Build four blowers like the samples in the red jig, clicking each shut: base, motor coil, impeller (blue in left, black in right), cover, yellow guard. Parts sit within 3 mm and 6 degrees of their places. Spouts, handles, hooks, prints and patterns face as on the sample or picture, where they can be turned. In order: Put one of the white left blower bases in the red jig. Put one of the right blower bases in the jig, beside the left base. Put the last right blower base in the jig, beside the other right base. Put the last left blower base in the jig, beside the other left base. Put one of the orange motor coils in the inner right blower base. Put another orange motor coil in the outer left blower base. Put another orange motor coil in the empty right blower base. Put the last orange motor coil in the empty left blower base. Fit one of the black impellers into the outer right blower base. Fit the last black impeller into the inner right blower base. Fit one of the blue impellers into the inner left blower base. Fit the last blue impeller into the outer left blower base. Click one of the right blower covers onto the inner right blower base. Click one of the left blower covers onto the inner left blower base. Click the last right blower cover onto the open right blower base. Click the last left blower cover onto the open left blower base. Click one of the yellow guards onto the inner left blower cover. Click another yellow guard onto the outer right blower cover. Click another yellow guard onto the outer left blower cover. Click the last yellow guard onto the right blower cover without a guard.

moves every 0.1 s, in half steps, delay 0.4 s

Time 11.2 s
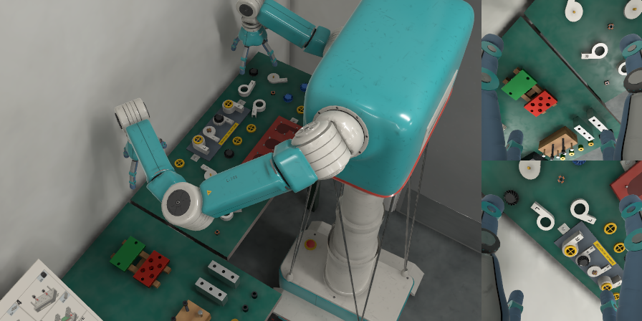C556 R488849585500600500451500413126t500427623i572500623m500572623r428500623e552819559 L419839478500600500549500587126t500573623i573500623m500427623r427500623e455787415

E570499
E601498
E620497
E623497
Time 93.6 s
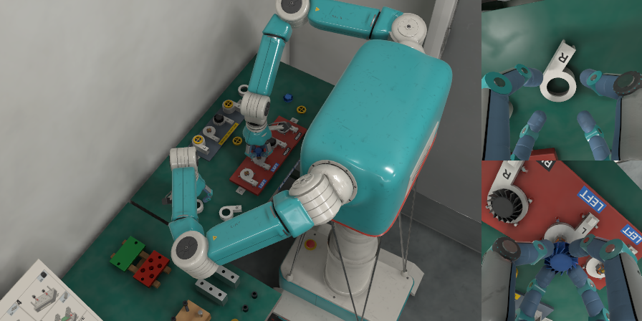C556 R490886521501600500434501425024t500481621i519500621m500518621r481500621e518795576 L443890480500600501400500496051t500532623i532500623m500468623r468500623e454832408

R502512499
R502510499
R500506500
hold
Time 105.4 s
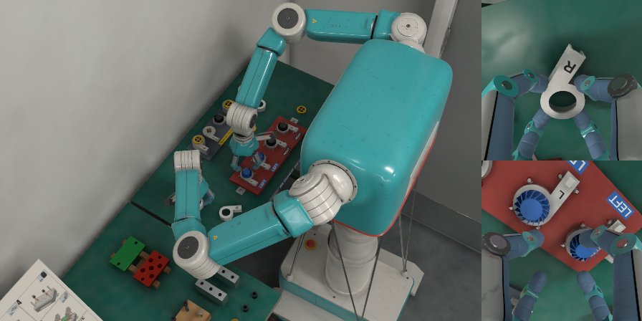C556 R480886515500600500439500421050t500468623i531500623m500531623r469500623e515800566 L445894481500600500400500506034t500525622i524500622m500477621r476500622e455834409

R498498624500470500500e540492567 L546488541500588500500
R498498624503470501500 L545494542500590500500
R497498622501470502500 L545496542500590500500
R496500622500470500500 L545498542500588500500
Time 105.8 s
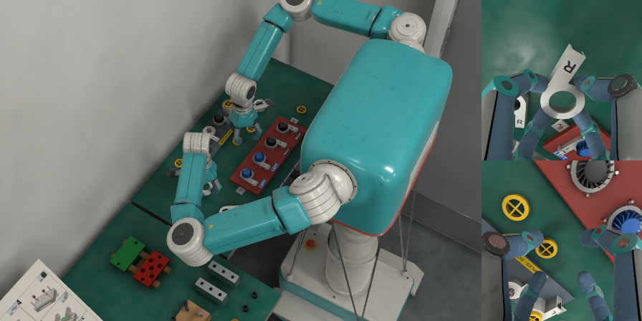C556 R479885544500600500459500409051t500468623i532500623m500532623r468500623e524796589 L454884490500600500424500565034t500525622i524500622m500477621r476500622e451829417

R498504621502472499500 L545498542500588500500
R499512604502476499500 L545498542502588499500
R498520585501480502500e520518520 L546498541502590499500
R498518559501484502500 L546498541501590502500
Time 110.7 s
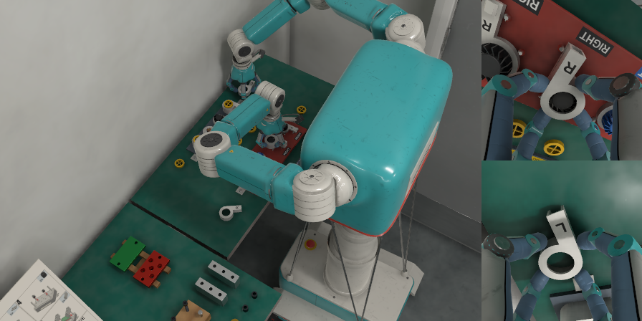C556 R478897592501600500498500400042t500472622i528500622m500527622r473500622e539806607 L501893535500600499566500425037t500526622i526500622m500476621r475500621e464823474

R501496497t500520490i469500483m500471483r530500484 L500484500t500501501i502500501m500496501r497500501
R501488494501502502500t500519490i471500484m500473484r528500485 L498478497500498500500t500502501i503500501m500495501r497500501
R503478491501506502500m500474485 L496476491t500502501i504500501m500495501r497500501
R507462474500518500500 L491480475500492500500t500502501r497500501
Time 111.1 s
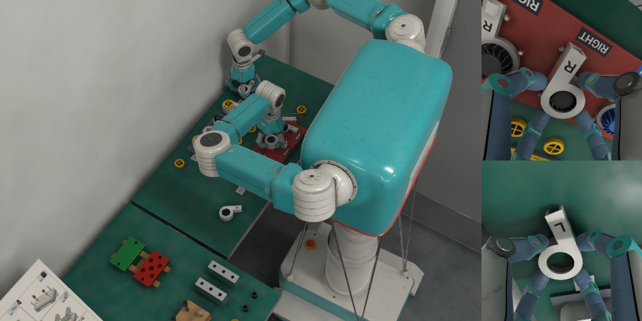C556 R478896592501600500498500400036t500475623i526500622m500524622r474500622e539806607 L501893534500600499566499425042t500529622i528500622m500474621r472500622e464823474

R510448450499534498500e492458496 L479488457500486500500m500498501
R513448422500552500500e484452487 L462494432500480500500t500501500
R517458398500568500500e478460478 L452498412500474500500
R520474384499580498500 L446498399500470500500
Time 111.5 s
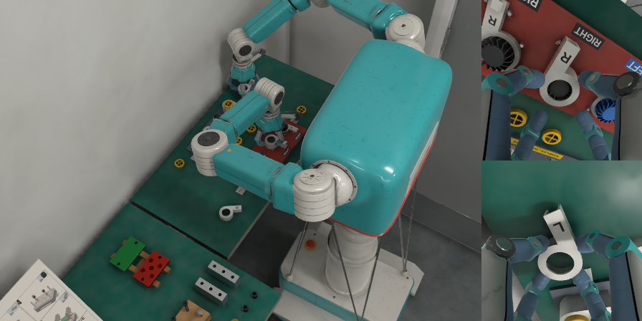C556 R479894591500600500494500400034t500475622i525500622m500523621r476500622e539805607 L500888533500600499567499426048t500531623i531500623m500470622r469500623e462820474

R522488380499584498500 L442498394500468500500
R524498376500586500500e458484446 L441500393500468500500
R523498375498588501500e454486437 L441498393500468500500
R522496378497588499500e456492433 L441498393500468500500
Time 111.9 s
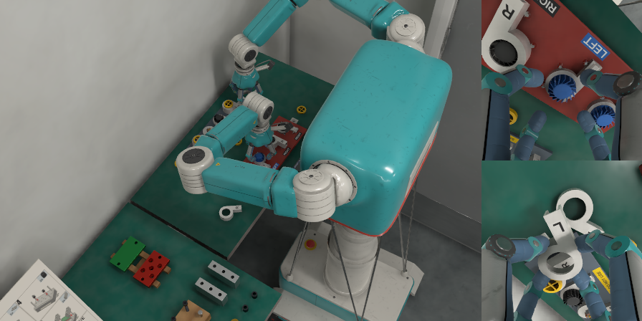C556 R481884572500600500453500412034t500475622i525500622m500523621r476500622e536795605 L491887517500600500579500439051t500532623i532500623m500468623r468500623e454819460

R523496382499586498500 L442498394498468501500
R520496396500574500500 L450504409498472501500
R515498414500560500500 L459508427500478500500
R511498440498544501500m501474485r527499486 L473508448500484500500
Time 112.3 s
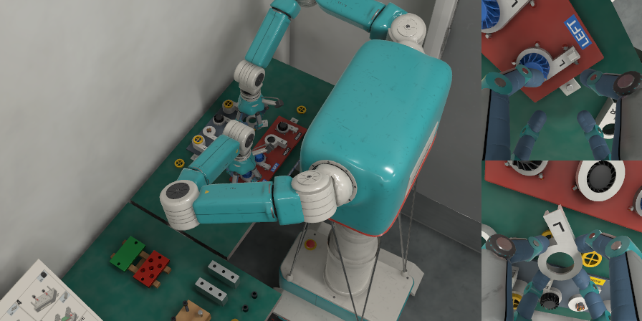C556 R487884542500600500406500465034t500475622i525500622m500523621r476500622e524792590 L476888491500600500593500463051t500532623i532500623m500468623r468500623e446816427

R509498466498526501500 L484506468498490501500
R505496485499512498500 L493502486
hold
hold
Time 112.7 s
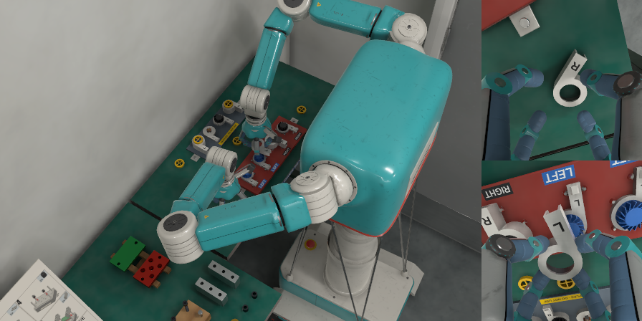C556 R490884524500600500400500508034t500475622i525500622m500523621r476500622e519792579 L467889475500600500598500479051t500532623i532500623m500468623r468500623e448813410

hold
R502502499499502503500
R501508497501504502500
R501514497500506500500
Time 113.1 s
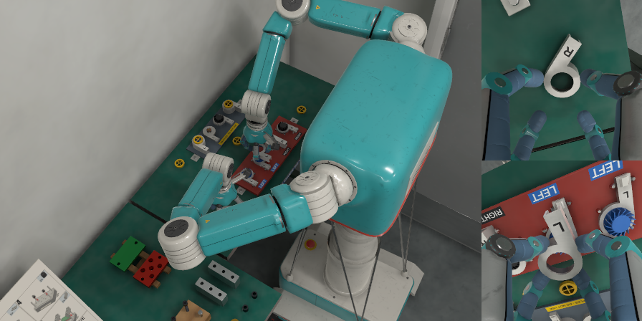C556 R490883521501600500401501516034t500475622i525500622m500523621r476500622e518792576 L465890472500600499598500481051t500532623i532500623m500468623r468500623e449812406

R500518500500506500500t500519490i472499484m501474485r526499487
R500518500
R502516499
R502514499 L503502501
R502512499e497504492 L506508501
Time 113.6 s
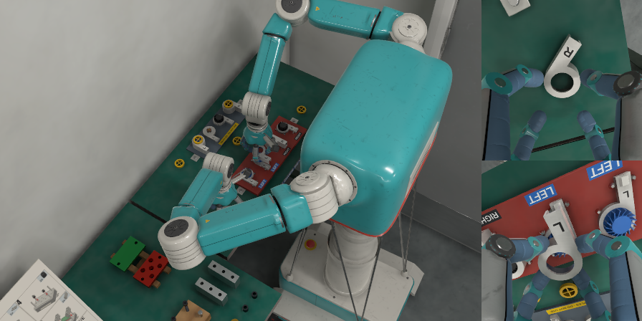C556 R490886521500600499402500520034t500475622i525500622m500523621r476500622e517795575 L465890472500600499598500481051t500532623i532500623m500468623r468500623e449812406

R502510499 L506514501500502500500
R502508499i472499485m501474485r526499487 L506518501
R502510499i472499485m501474485r526499487 L504520499
R500512500i472499485m501474485r526499487 L502520499
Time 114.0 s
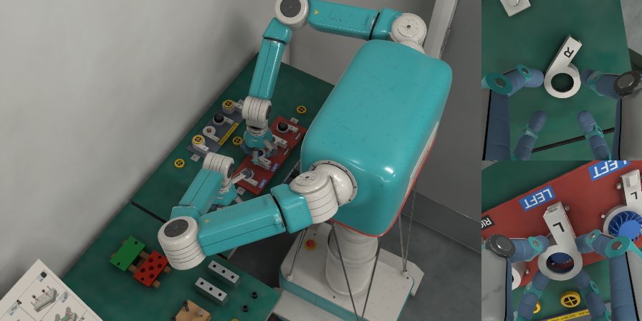C556 R490890521500600500402500520034t500475622i524500622m500523621r475500622e517797575 L466890473500600499598500481051t500532623i532500623m500468623r468500623e449812406

R501514502i472499485m501474485r526499487 L502512499
R501520502i472499485m501474486r526499488 L500506500
R501524502i472499485m501474486r526499487
R501524502t500518492i473500486r528500486
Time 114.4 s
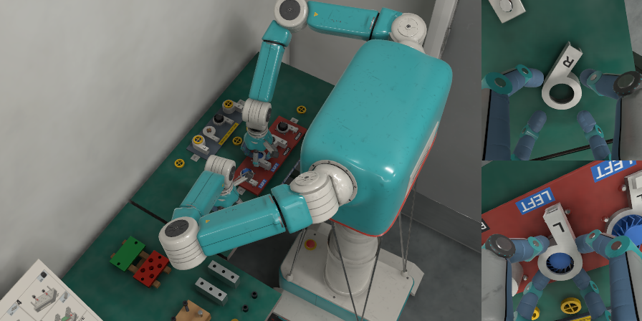C556 R490892521500600500402500520034t500475622i524500622m500523621r475500622e517798573 L466894473500600499598500480051t500532623i532500623m500468623r468500623e449815407

hold
hold
hold
hold
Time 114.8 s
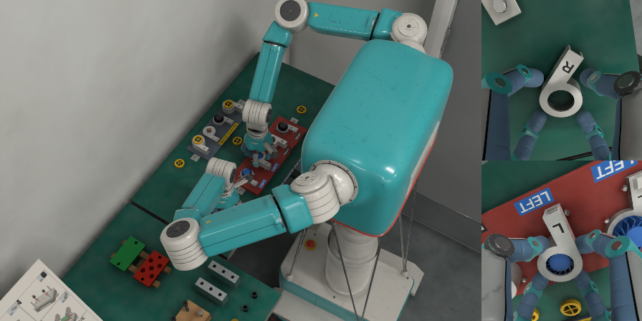C556 R490893521500600500402500520034t500475621i524500621m500522621r476500621e517798573 L467897473500600499598500481051t500532623i532500623m500468623r468500623e449817408

L497498499
hold
R504524502
L498498501
hold
R504522502t500514494i479500490m500480490r521500490 Lt500496500i497500500m500504500r504500500
R504514502t500505499i492500498m500493498r508500498 L498500501t500489500i490500500m500511500r511500500
R503504501t500499500i500500501m500501500r500500501 L500502500t500494498i492500498m500509497r509500497
R503500501t500498500i501500500m500501500r498500500 L500502500t500498500i499500500m500503500r502500500
R501496502t500497500i502500500m500502500r497500500 Lt500495498i493500498m500507498r507500498
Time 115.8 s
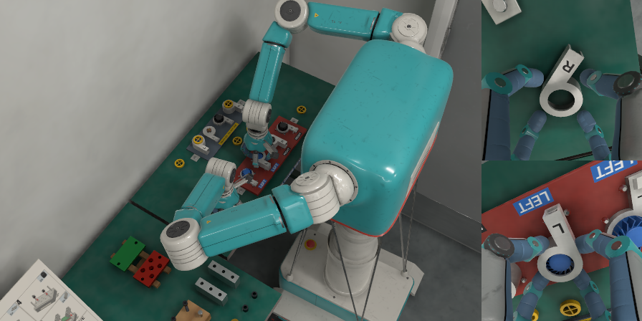C556 R490893521500600500402500520034t500475621i524500621m500522621r476500621e517799573 L467897473500600499598500481051t500532623i532500623m500468623r468500623e449817408

L502498499t500485495i481500493m500519493r520500493
R500494500 Lt500478490i471500485m500529484r530500484
R502490499t500501500m500501500 Lt500478489i470500484m500530483r531500483
R502482499 Lr530500483
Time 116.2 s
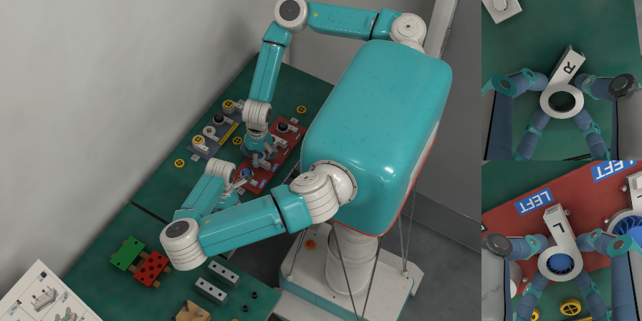C556 R490893521500600500402500520038t500473621i527500622m500525621r473500622e517798574 L466897473500600499598500480038t500526623i527500622m500474623r474500623e449817408

R501470502t500498501i503500501m500504501r498500501
R504464509t500497501i504500501m500505501r497500501 L503496501
R507470529500498500500t500496501m500505501r497500501 L507490510500502500500
R510478551500494500500r497500501 L514478522500506500500
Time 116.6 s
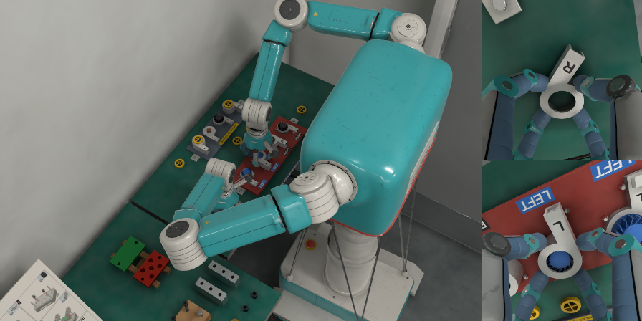C556 R490891521500600500402500520040t500472621i528500622m500526621r472500622e517798574 L466897473500600499598500480034t500524623i525500622m500477622r476500623e449817408

R514488579500492500500m500502501e528476558 L526462543500510500500
R519496602500490500500i501500500 L536448562500514500500
R522498617500488500500 L549448582500518500500
R525500625500488500500 L557460594500522500500
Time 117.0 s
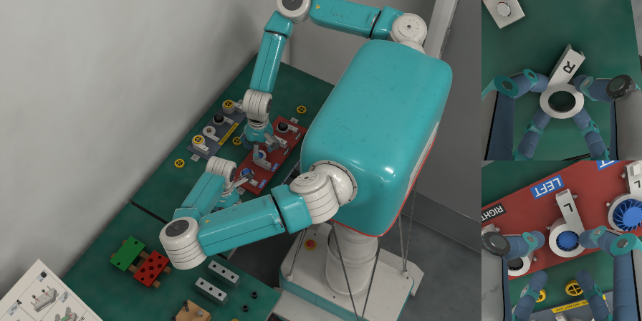C556 R491885525500600500402500519048t500469623i531500623m500530622r469500623e519793578 L467896474500600499598500479034t500524623i525500622m500477622r476500622e449817408

R523498626502486499500 L559476600500524500500
R523498626502486499500e569486569 L560488602500524500500
R523498626500488500500e572488563 L562496601502524499500
R523498622500488500500e570494555 L562498601502524499500
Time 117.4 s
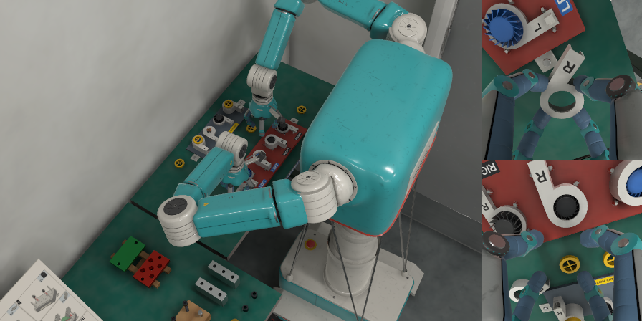C556 R496884552500600499400500510050t500468623i532500623m500532623r468500623e531788598 L477885492500600499594500465034t500524623i525500622m500477622r476500622e447816429

R520498607502490499500 L560496599500524500500
R516498590502490499500 L560498599500524500500
R511498560 L559498600503524501500
R508498533501496502500 L558496599503522501500i471501484r529501483
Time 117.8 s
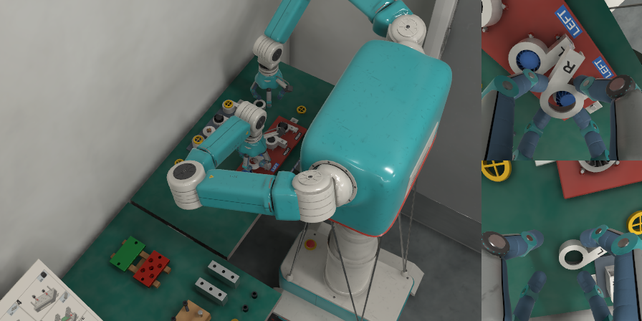C556 R500884576500600499400500501050t500468623i532500623m500532623r468500623e543787610 L489884512500600500587499451034t500524623i525500622m500477622r476500622e450818448

R504496514 L551496584500520500500t500478488i471501484r529501483
R502496503 L543498570500516500500i471501484m501529484r529501483
L529498548503512501500i471501483r529501483
L518498527503508501500i471502484m501529484r529502483
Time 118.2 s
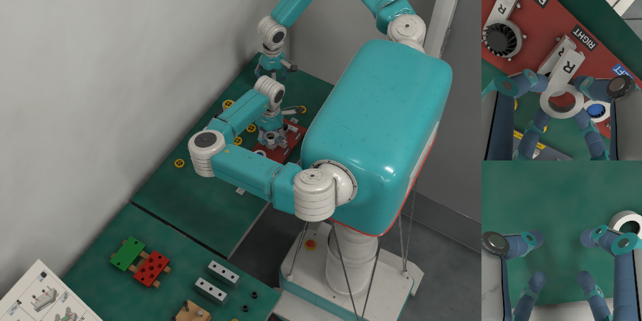C556 R503885593501600499400501495050t500468623i532500623m500532623r468500623e554787617 L502884534500600499577500436034t500524623i525500622m500477622r476500622e461819472

L508496512t500478489i471502484m501529484r529502483
Li471502484m501529484r529502483
Li471502484m501529484r529502483
Li471502484m501529484r529502483
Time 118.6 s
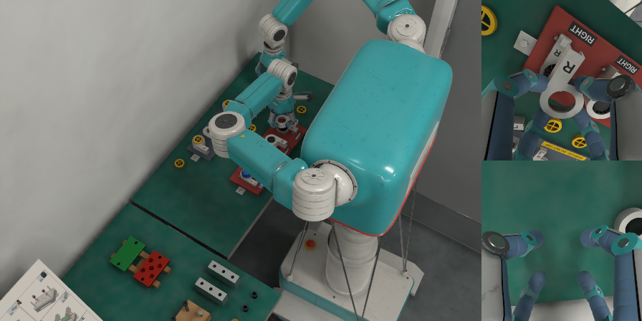C556 R503884595500600500400500495050t500468623i532500623m500532623r468500623e555787618 L510884548500600499569500427034t500524622i525500622m500477622r476500622e473818486

Li471502484m501529484r529502483
Li471502484m501529484r529502483
Li471502484m501529484r529502483
L503498498i471502483m501529484r529502483
Li471502483m501529484r529502483
Li471502483m501529484r529502483
Li471502484m501529484r529502483
Li471502484m501529484r529502483
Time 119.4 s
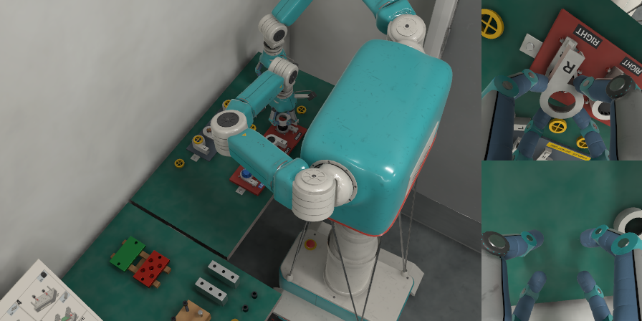C556 R503884594500600500400500495050t500468623i532500623m500532623r468500623e555787618 L510884549500600500568500427034t500524622i525500622m500477622r476500622e474818487

L502500499i471502484m501529484r529502483
L500502500i471502483m501528484r529502483
L500508500500502500500i471502483m501528484r529502483
L501514502i471502484m501528485r529502484
L503518501i471502484m501528485r529502484
L502516499i471503483m501529484r529503483
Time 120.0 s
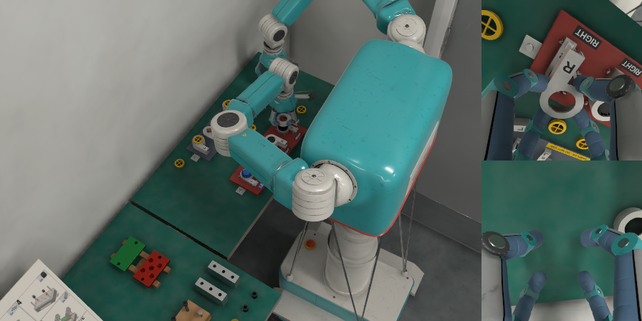C556 R503884594500600500400500495050t500468623i532500623m500532623r468500623e555787618 L511885549500600500568500427034t500524622i525500622m500477622r476500622e474818487

L502512499i471503483m501529484r529503483
L502512499i471503483m501528484r529503483
L502512499i471503484m501528485r529503484
L502510499i471503484m501528485r529503484
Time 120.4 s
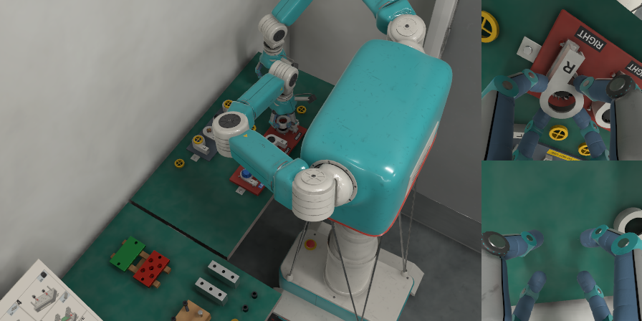C556 R503884594500600500400500495050t500468623i532500623m500532623r468500623e555787618 L511888549500600500568500426034t500524622i525500622m500477622r476500622e475820487

L500508500i471503483m501528484r529503483
L499510498i471503483m501528484r529503483
L501512497i471503483m501528484r529503483
L501516497i471503484m501528485r529503484
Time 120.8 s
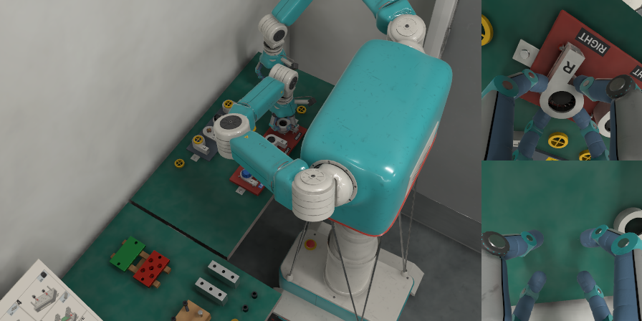C556 R503884594500600500400500495050t500468623i532500623m500532623r468500623e555787618 L511891549500600500568500426034t500524622i525500622m500477622r476500622e476822487

L501520497i471503484m501528485r529503484
L501524497m500529483r530500483
L501524497
hold
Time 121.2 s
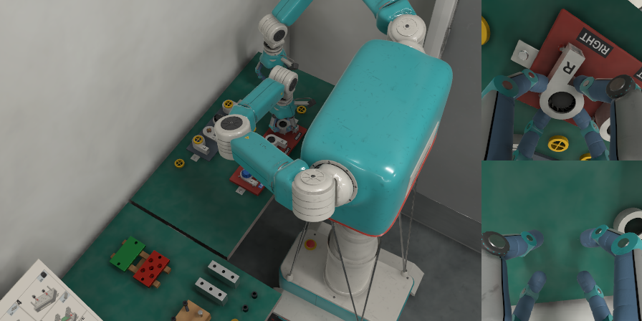C556 R503884594500600500400500495050t500468623i532500623m500532623r468500623e555787618 L510893549500600500568500426034t500524622i525500622m500477622r476500622e476822487

hold
L501514497t500489495i484500494m500516493r516500493
L501504497t500499500i499500500m500501500r501500500
L502498499t500501500i501500500m500499500r499500500
L502496499t500502500i502500500m500498500r498500500
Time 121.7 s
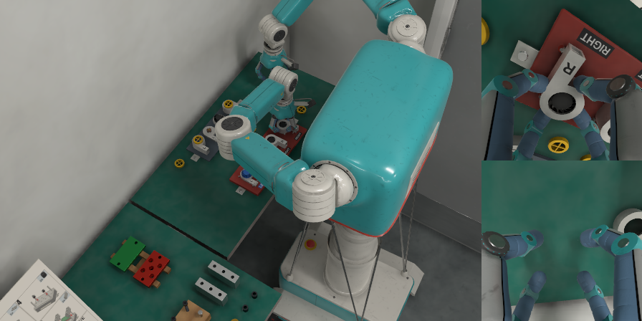C556 R503884594500600500400500495050t500468623i532500623m500532623r468500623e555787618 L510893549500600500568500426034t500524622i524500621m500477622r476500622e476823487

L502496499t500502500i502500500m500498500r498500500
L502494499t500502500
L502490499
L502482499t500501500m500498500r498500500
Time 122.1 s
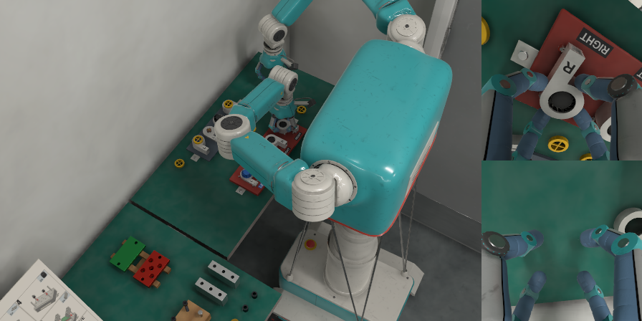C556 R503885594500600500400500495050t500468623i532500623m500532623r468500623e555787618 L510893549500600500568500426038t500526623i527500622m500475622r474500622e476822487

L498472497t500502500
L493464493500498500500i501500501m500498501r498500501
R496498491 L481470482500492500500i502500501m500498501e475492480
R487498477 L464480466500486500500
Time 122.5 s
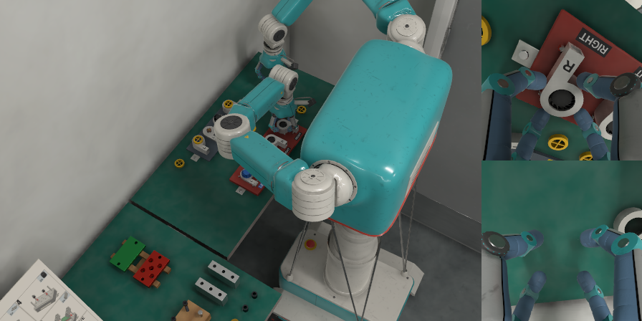C556 R503884594500600500400500495050t500468623i532500623m500532623r468500623e555787618 L511892549500600500568500426042t500528623i528500622m500473622r473500622e476822487

R473500458 L443492446500478500500r499500500
R463504443 L424496432500472500500
R460514435e441514462 L414498425500468500500
R463520436 L408498419500466500500
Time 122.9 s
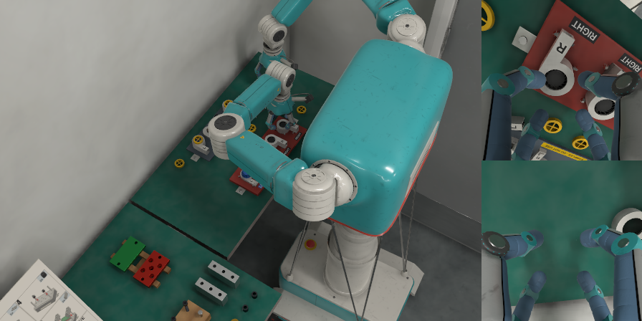C556 R502884592500600500400500495050t500468623i532500623m500532623r468500623e554787617 L506885545500600500572500430046t500530623i530500623m500471623r470500623e470819483

R474518453 L407498417500466500500
R484512472 L407498417497466499500
R494506487 L407496420497466499500
R499500496 L406496418500466500500
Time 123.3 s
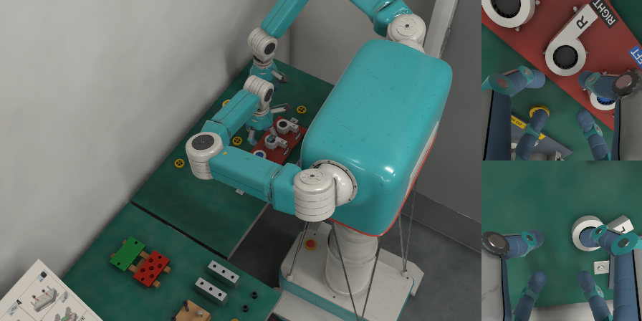C556 R494887581500600500400500494050t500468623i532500623m500532623r468500623e545789612 L490885531500600500584500446046t500530623i530500623m500470623r470500623e459818470

L407498417500466500500
L407498417500466500500
L407498417500466500500
L410496421498466501500
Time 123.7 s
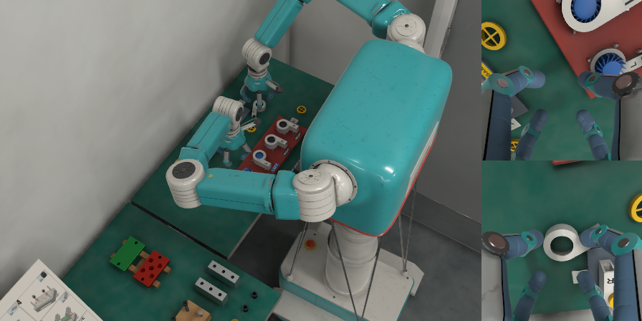C556 R491890576500600500400500495050t500468623i532500623m500532623r468500623e539793607 L466885511500600500596500473046t500530623i530500623m500470623r470500623e448816443

L422498429498470501500
L437496444501476502500
L455496460501484502500
L475496476500490500500
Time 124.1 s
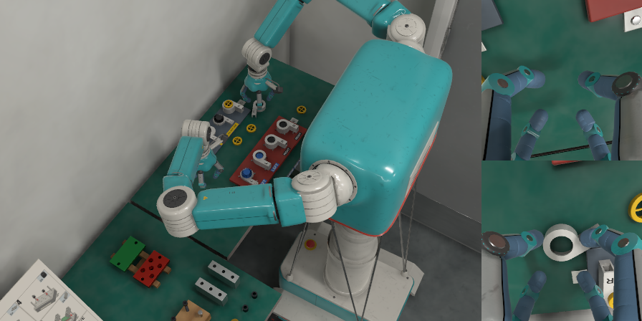C556 R491890576500600500400500495050t500468623i532500623m500532623r468500623e539793607 L446885493501600500600499500046t500530623i530500623m500470623r470500623e446813423

L491498489
hold
hold
R502502499
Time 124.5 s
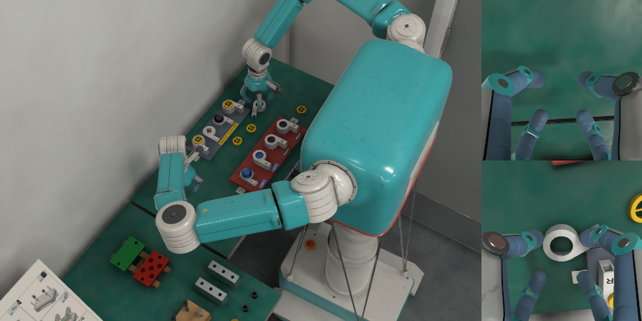C556 R491890576500600500400500495050t500468623i532500623m500532623r468500623e539793607 L435885485500600500599500512046t500530623i530500623m500470623r470500623e447811416

R502508499500502500500
R503514498500504500500
R503516498
R502518499
R500518500
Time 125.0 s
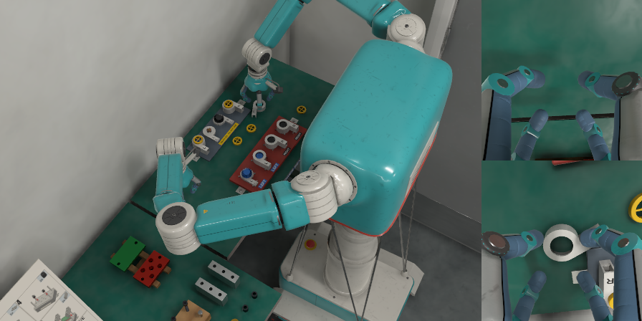C556 R491890576500600500400500495050t500468623i532500623m500532623r468500623e539793607 L435885484501600500599500514046t500530623i530500623m500470623r470500623e447811415

R502512499
R502504499
hold
hold
